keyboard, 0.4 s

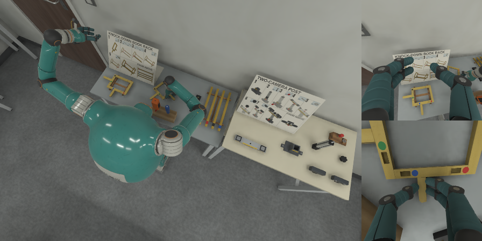R -65 1278 655, 0 100 4, 76 -3 65, 12, tips 0 -14 145, 12 15 147, -12 15 146. L -479 802 799, 47 57 67, 82 0 -57, 33, tips 0 26 145, 12 -24 147, -12 -24 147. Base. Camera 1295, 1 94 33, 100 -1 0

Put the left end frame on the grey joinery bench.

R> z16 thumb 0 -11 0 index 0 12 1 middle 0 11 1
